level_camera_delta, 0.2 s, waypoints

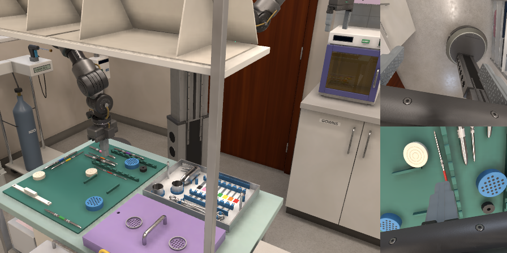R -315 663 1145, 0 100 0, 53 0 85, 0. L 631 249 1521, 0 100 0, -83 0 -56, 110. Base. Camera 760, 1 43 90, 100 -1 0

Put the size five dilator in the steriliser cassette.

R502510498 L500500500 B500500500
